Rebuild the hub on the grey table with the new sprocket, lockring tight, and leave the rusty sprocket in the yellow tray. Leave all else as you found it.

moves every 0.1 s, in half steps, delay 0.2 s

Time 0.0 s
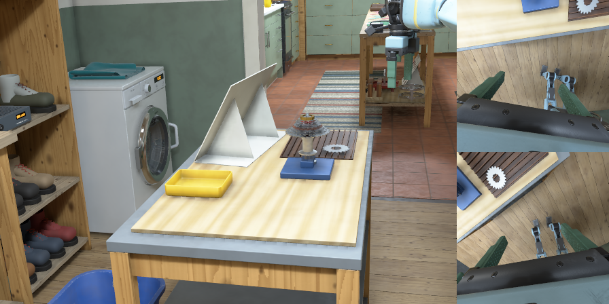C518 R637582727499600501558500581110e691547779 L613586652499600500558500581110e640542581

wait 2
L499500497
L500500496503498499500
L498500495503496499500
L497502492504494497500
L496502489505492498500e504516487
L495502487507492499500e508520484
L495504487508492497500e506524483
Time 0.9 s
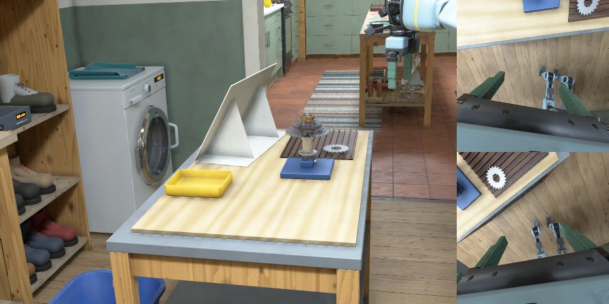C518 R637582727499600501558500581110e691547779 L613586650501600503556498583110e640545578

L497504487509490495500e503530481
L497506487509490495500e501534480
L497508487510492494500e500538482
L496510489510492494500e498540486
L496510494510492494500e494546486
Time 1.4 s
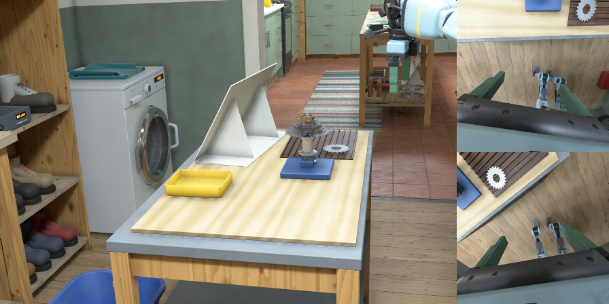C518 R637582727499600501558500581110e691547779 L612587647503599510549490587110e641552574

L497512496511492492500e492544489
L497512501511494492500e488546492
L497514505511496492500e484550496
L499514511511498492500e479552501
L499512515509498491500e474550507
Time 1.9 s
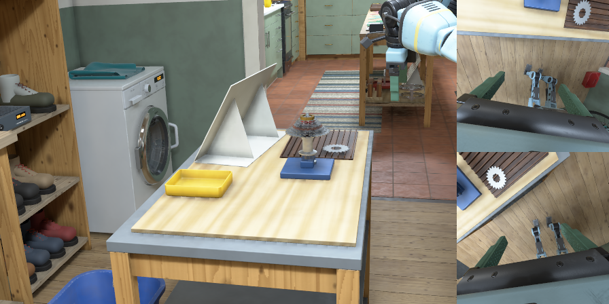C518 R637582727499600501558500581110e691547779 L611590646508597521542478588110e639564571

L499510520509500491500e471544513
L501510525506504492500e469538518
L501506530505506494500e463536524
L502504532503506495500e462534528
Re501496498 L503502535502506496500e462524532
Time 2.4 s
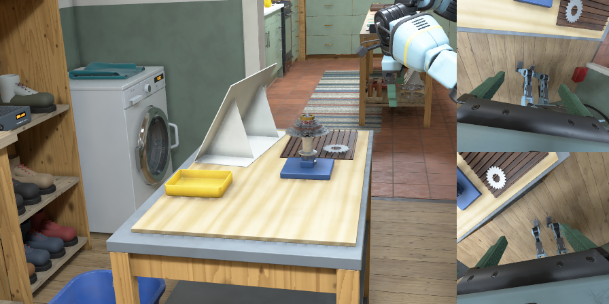C518 R637582727499600501558500581110e691547779 L611593650516594529540467586110e633576573

L504498538501508498500e461516534
Re500502500 L506494541498510499500e457508541
L506492541496510500500e457496541
L506492538495510502500e463492544
L505488536494510504500e465488543
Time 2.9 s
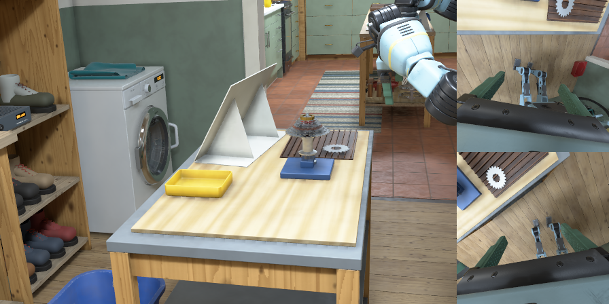C518 R637582727499600501558500581110e691546778 L612593660521593529544465582110e622582582

L505486534493508505500e468480542
Re500504500 L507486530489506508500e473474540
L506486528489506508500e479472539
L507482526491506509500e481470538
L506482523490506511500e485464535
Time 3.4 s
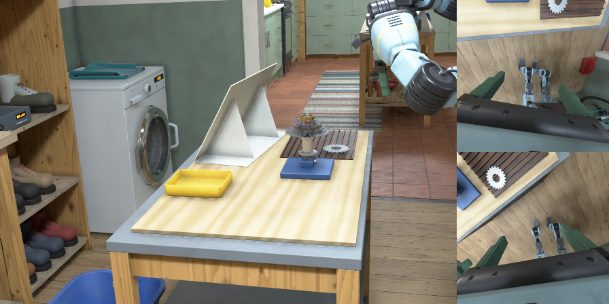C518 R637582727499600501558500581110e691546779 L613589670518597518553475581110e612576596

L504484520488504510500e487468531
L503484517490502511500e490468529
L505486513490502511500e495466524
L504486511490502511500e496468521
L502486510491500509500e497472519
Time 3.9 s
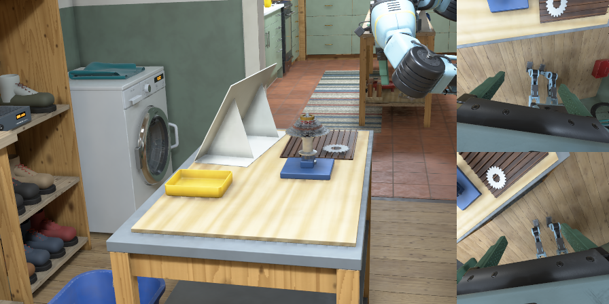C518 R637582727499600501558500581110e691546778 L614585675511599510557486581110e609569603

L503488508494500508500e501472516
L502490505495500506500e501478512
L501492503495500506500e499486511
L501494503e501488507
L501498503498500504500
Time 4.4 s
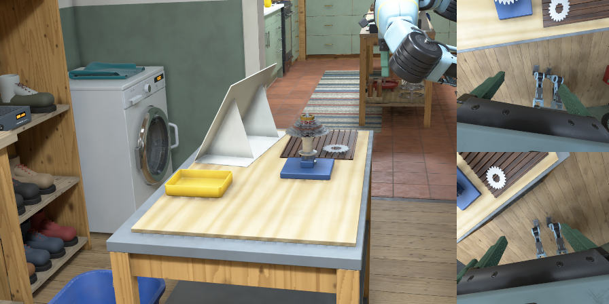C518 R637582727499600501558500581110e691546778 L615582677502600502558497581110e609561607

L499498502499500502500
hold
hold
hold
B501501501
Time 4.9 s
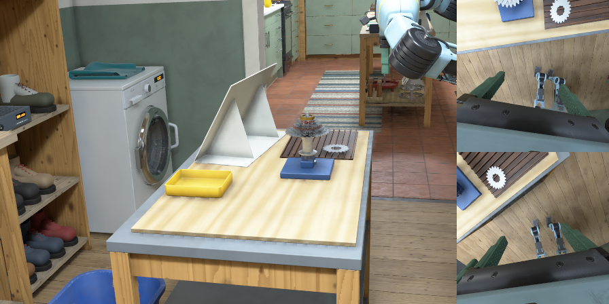C518 R637582727499600501558500581110e691546778 L615581678500600500558500581110e609560609

B504505504
B508510509
B513516514
B517520518
B520524521
B522528524
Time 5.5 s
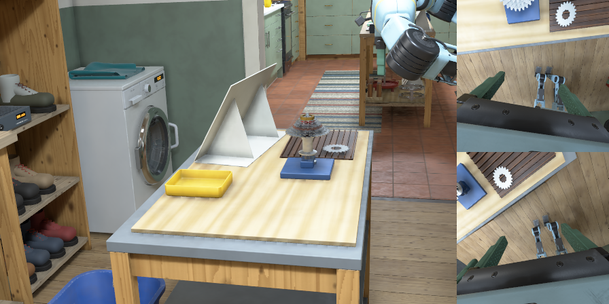C518 R629582722499600501556500583110e684546776 L610581672500600500556500583110e606560604

B525532527
B527535530
B528536531
B529537532
B530538533
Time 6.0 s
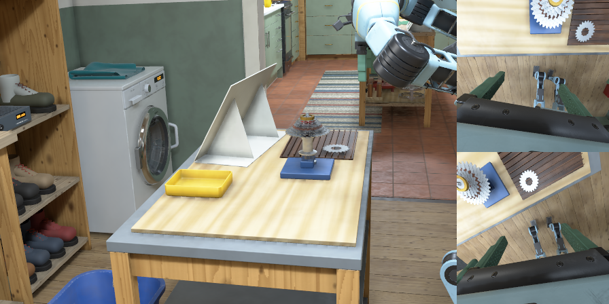C518 R605582705499600501547500588110e655546765 L590581653500600500547500588110e594560586

B530538533
B529537532
B528536531
B526533529
B524530526
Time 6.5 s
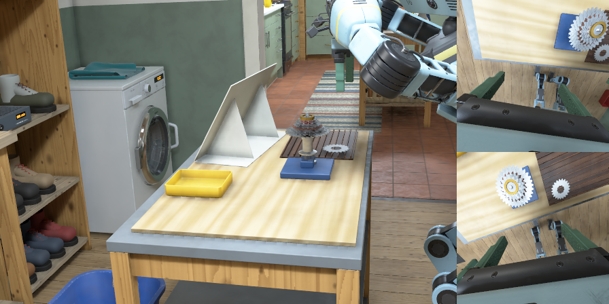C518 R576582679499600501535500594110e615546743 L568581626500600500535500594110e580560557

B521527523
B518523520
B514518516
B511513512
B507508507
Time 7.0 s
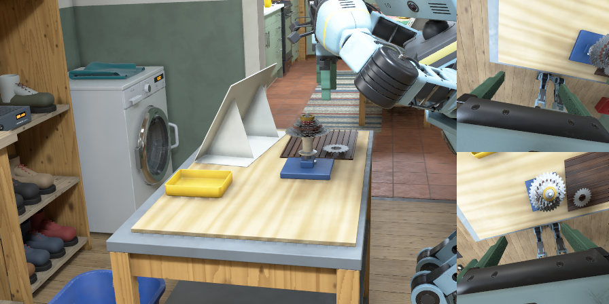C518 R561582661499600501528500596110e596546729 L557581608500600500528500596110e575560542

hold
hold
hold
hold
hold
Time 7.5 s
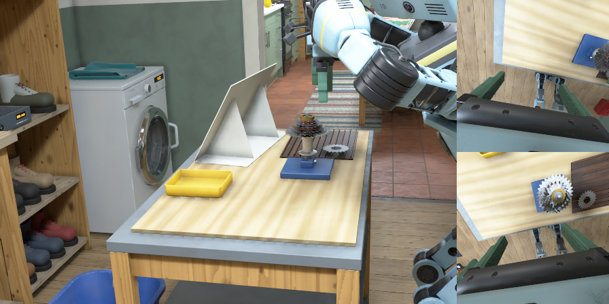C518 R558582658499600501526500597110e590546725 L555581604500600500526500597110e573560537

R496504509500540500460
R495508520500582500460
R495508524500602500460
R494510526500606500464e514480521
R494510526500608500500
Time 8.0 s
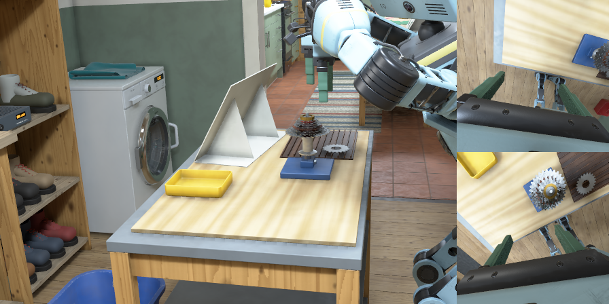C518 R557583660499600501561500579078e591546727 L555581604500600500526500597110e573560537

R495510524500608500500
R495508524500608500500
R494510526498608499500e516480517
R492510525500608500500e519478516
R492510525500608500500e517478511
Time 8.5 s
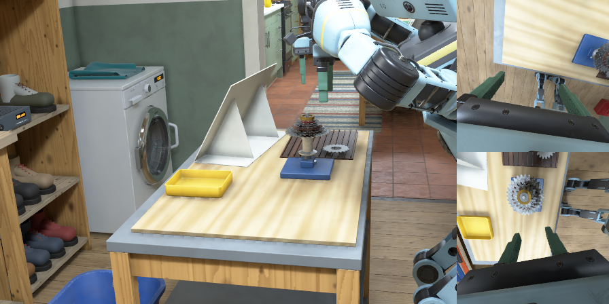C518 R556586667499600501600501491050e595541732 L555581604500600500526500597110e573560537

R493510523500608500500e519478512
R495512524500608500500e516480508
R495512524501608498500e517480506
R495512524501608498500e518478504
R493514523500608500500e519478503
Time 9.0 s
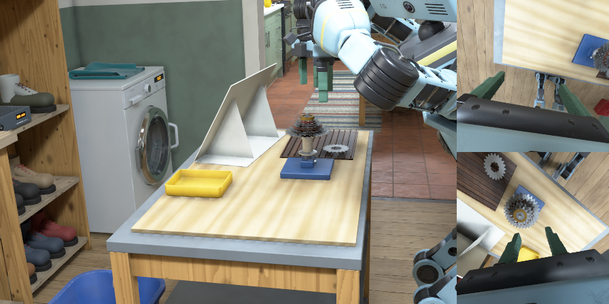C518 R554589674500600500545500411050e599535735 L555581604500600500526500597110e573560537

R493516523500608500500e518478500
R494516521500606500500e514482498
R495516520502604501500e505496507
R496520518501606498500
R496522516501606498500
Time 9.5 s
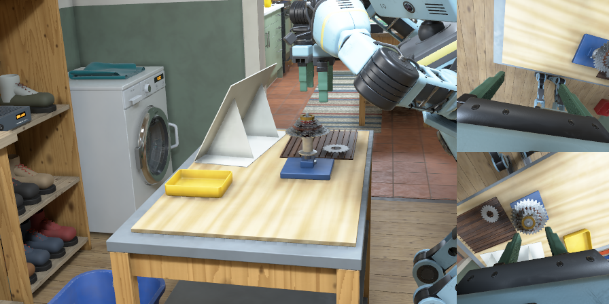C518 R552592680500600500449500414050e604530736 L555581604500600500526500597110e573560537

R497522510501602498500e501500503
R499522506500592500500e488522516
R498514504500558500500e488522516
R499506502500522500500e495510506
hold
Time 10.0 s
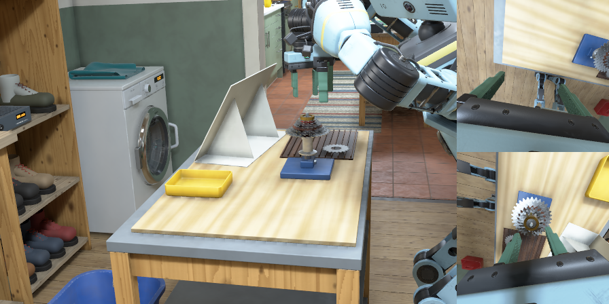C518 R551598683500600500401500487050e604531738 L555581604500600500526500597110e573560537

hold
R504512500e491514509
R506530501e485526517
R505550503501500498500e483528512
R504562502503498499500e484526505
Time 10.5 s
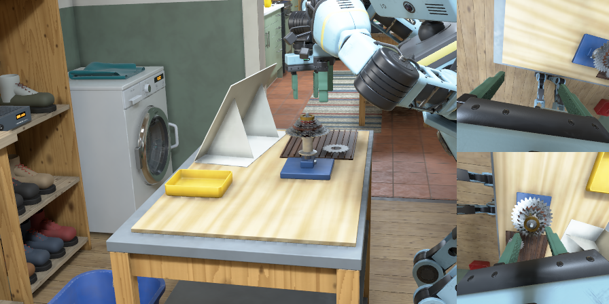C518 R552601683500600500400500491050e603533740 L555581604500600500526500597110e573560537

R503560499
R500546500500500500500
R500530500
R500518500
R500508500
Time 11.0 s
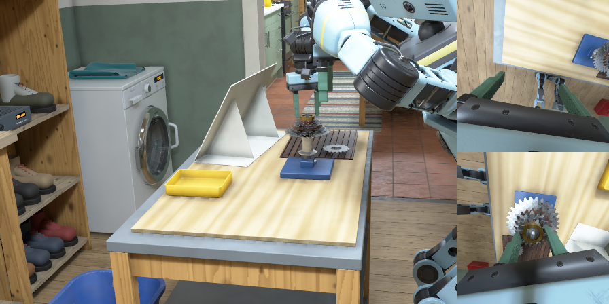C518 R552614683501600501400501490050e599540741 L555581604500600500526500597110e573560537

R500504500
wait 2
R500500500
R501498498500500500460
R501498498500500500460
R500498500500500500460
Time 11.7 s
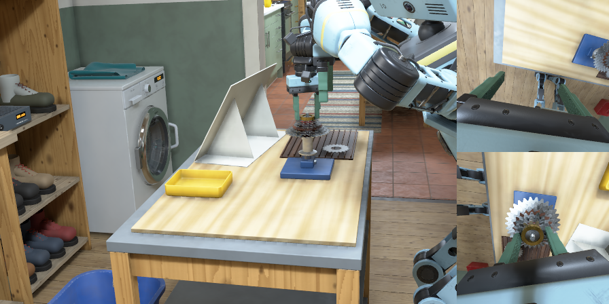C518 R552616683500600500400500490047e598540741 L555581604500600500526500597110e573560537

R500498500500500500490
R500498500500496500490
R500498500500480500490
R500498500500464500500
R500498500500454500500
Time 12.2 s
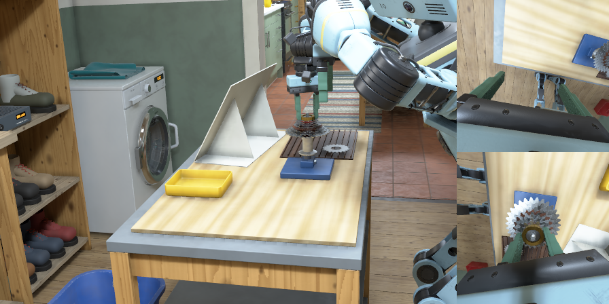C518 R552616683500600501401500488041e598540741 L555581604500600500526500597110e573560537

R500500500500448500500
R498498499498426499500
R498498499498404499500
R498498499497396501500e494522513
R498498499499396502500
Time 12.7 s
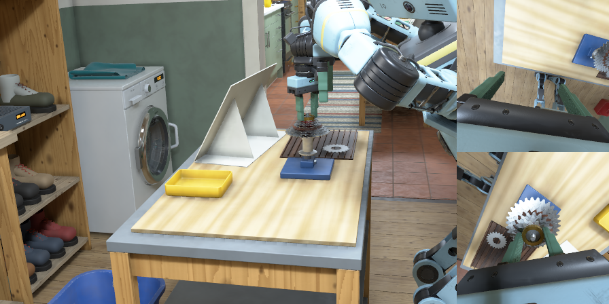C518 R553616683500600501421501439041e597544744 L555581604500600500526500597110e573560537

R498498499499394502500
R498498499497394501500
R498498499497394501500e495522511
R498498499497394501500
R498498499497394501500
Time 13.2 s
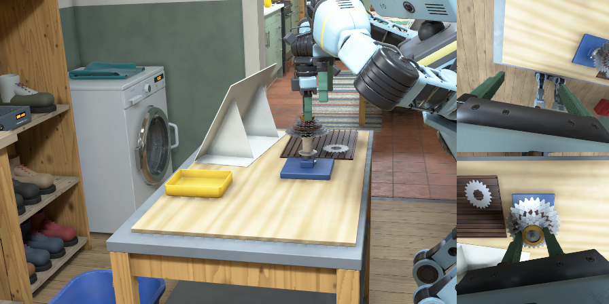C518 R553615683500600501507501400041e595551747 L555581604500600500526500597110e573560537

R498498499496394500500e496522509
R499498497496394500500
R499498497497394501500
R499498497497394501500e496518504
R499498497498394499500
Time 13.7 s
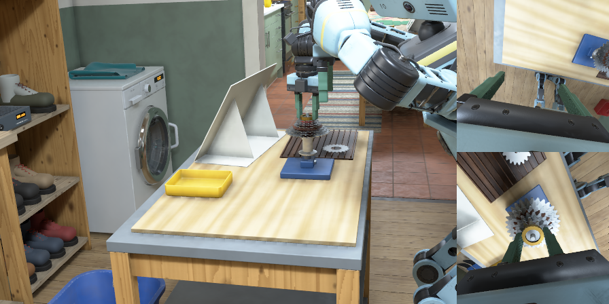C518 R552615683499600500587501451041e593557749 L555581604500600500526500597110e573560537

R499498497498394499500
R499498497498394499500
R499498497498394499500e497512501
R499498497498394499500
R501498498497394501500
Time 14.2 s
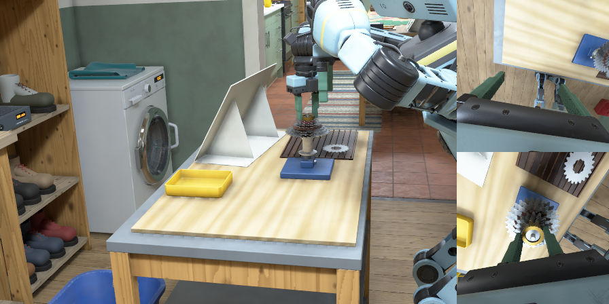C518 R552615683500600500589500546041e592562750 L555581604500600500526500597110e573560537

R501498498497394501500
R501498498498394499500e496510498
R501498498498394499500
R501498498497394501500
R501498498497394501500
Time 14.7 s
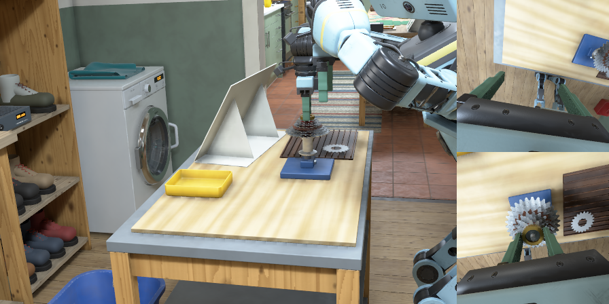C518 R552615683501600500501500600041e591566750 L555581604500600500526500597110e573559537

R501498498497394501500e499510502
R500498500498402499500
R500498500498438499500
R500498500498476499500
hold
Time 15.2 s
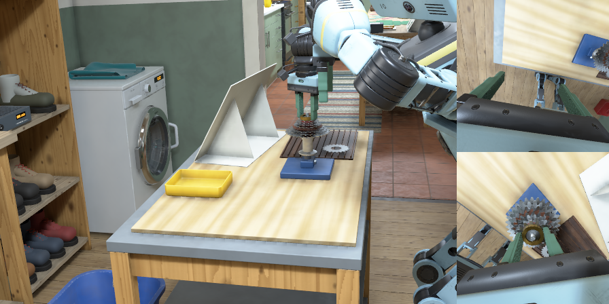C518 R552615683500600501427500568041e590569749 L555581604500600500526500597110e573560537

hold
R500498500498546499510
R500498500501592498509
R500498500501608498500e503486499
R501502498501610498500
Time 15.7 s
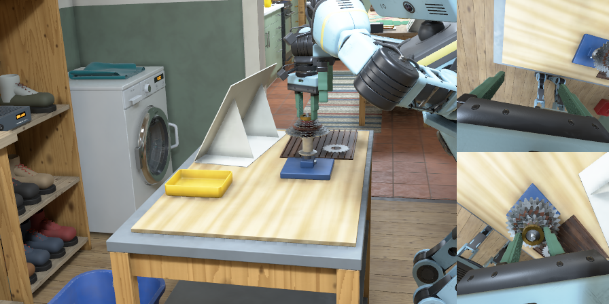C518 R552615683500600500441500580050e590569750 L555581604500600500526500597110e573560537

R500500500500610500500e506484505
R500500500500610500500
R502500501500610500500
R500500500501608498500e504484500
R500498500501608498500
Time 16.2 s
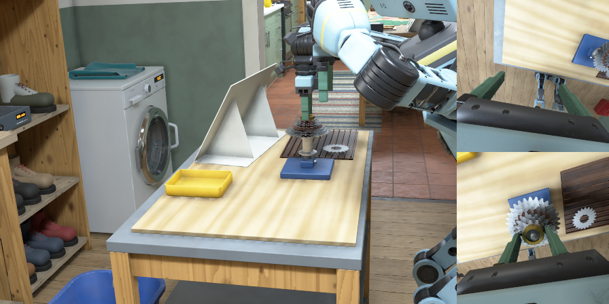C518 R552615683500600500538500593050e591565750 L555581604500600500526500597110e573559537

R501500498500610500500
R500500500500610500500
R499500502500610500500e505478498
R498500499500610500500
R501500498501608498500
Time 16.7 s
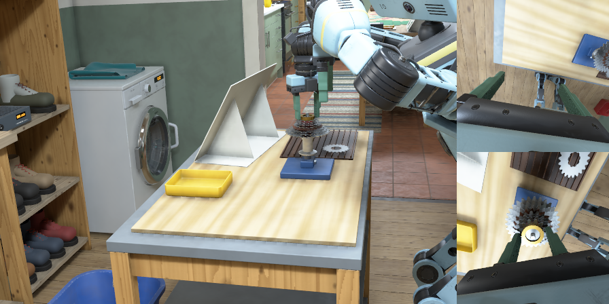C518 R552615683500600499599500516050e592562750 L555581604500600500526500597110e573560537

R500500500501608498500
R499498502503610499500e507474495
R500500500503610499500
R500498500502610501500
R500500500500610500500
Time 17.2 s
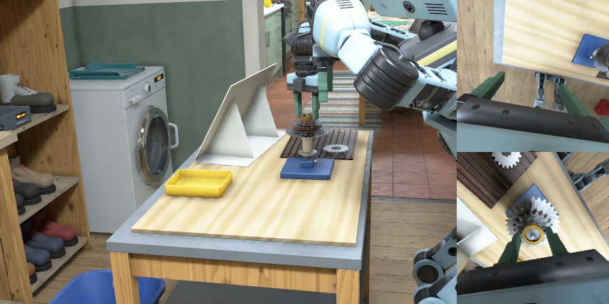C518 R552615683500600500565500424050e594556748 L555581604500600500526500597110e573560537

R500500500500610500500e508474493
R500500500500610500500
R500498500503608499500
R500500500501608498500
R500500500500610500500e509472487
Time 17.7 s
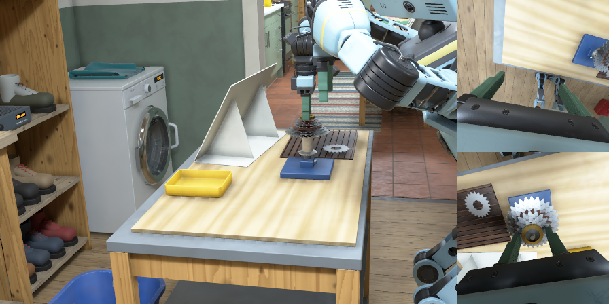C518 R552615683499600500469500405050e595549746 L555581604500600500526500597110e573559537

R500500500500610500500
R502498501501610498500
R500498500501610498500
R500500500503602499500
R500500500502564501500
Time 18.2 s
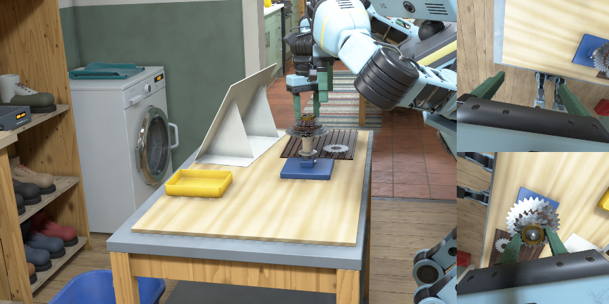C518 R552615683500600500401500487050e598541742 L555581604500600500526500597110e573560537

R500500500500514500460e504490496
R500500500498458499460
R500500500498414499460
R500500500499394502490
R500500500499390502490
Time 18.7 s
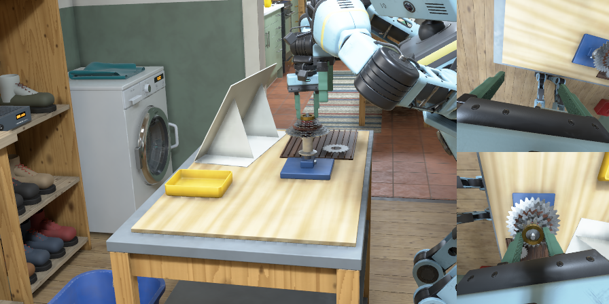C518 R552615683500600501401501483041e598541742 L555581604500600500526500597110e573559537

R498500499500390500490
R498500499498390499500e492526512
R498500499497390501500
R498500499497390501500
R498500499497390501500
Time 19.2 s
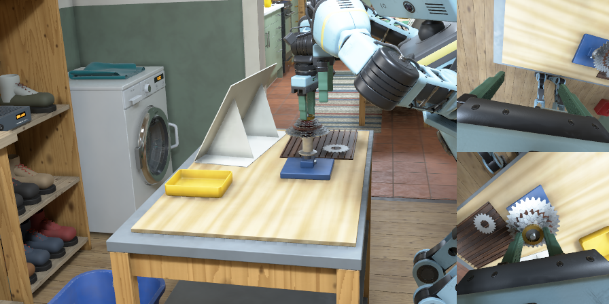C518 R553615683500600501463501407041e595548746 L555581604500600500526500597110e573560537

R498500499497390501500e494522508
R498500499497390501500
R498502499497390501500
R498502499496390500500
R499502497496390500500e496518507
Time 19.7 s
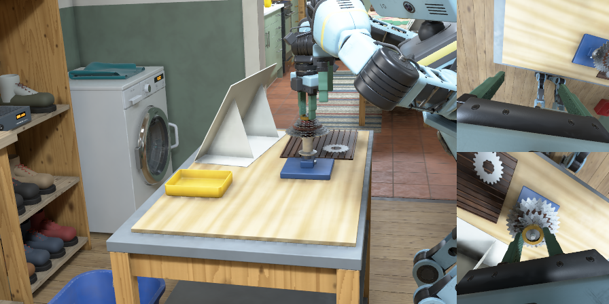C518 R553615683500600501552501415041e594554747 L555581604500600500526500597110e573560537

R499502497497390501500
R499502497498390499500
R499502497498392499500
R499502497498390499500
R499502497498390499500e496516500
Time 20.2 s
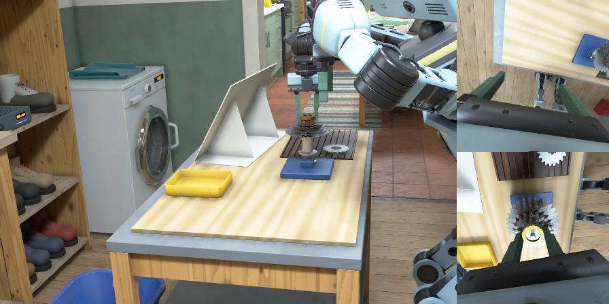C518 R552615683499600500600501500041e593559749 L555581604500600500526500597110e573560537

R499502497498390499500
R499502497498390499500
R501502498497390501500
R501502498497390501500e497512501
R501502498498390499500
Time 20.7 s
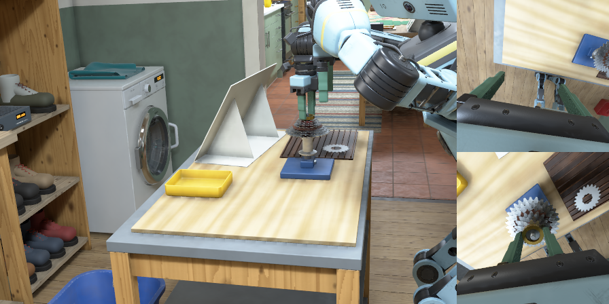C518 R552615683500600500552500585041e591564750 L555581604500600500526500597110e573560537

R501502498498390499500
R501502498498390499500
R501502498497390501500e499508502
R500502500497398501500
R500502500498436499500
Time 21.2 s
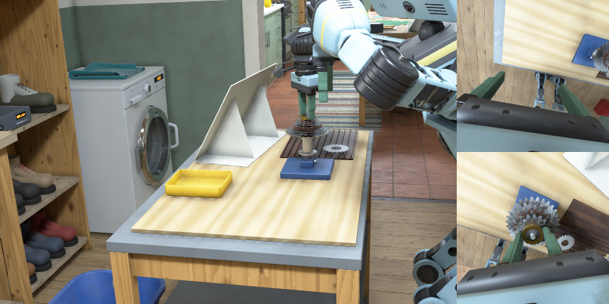C518 R552615683500600501455499589041e590568749 L555581604500600500526500597110e573560537

R500502500499476497500
hold
hold
R500502500498546499510
R500502500498590499509
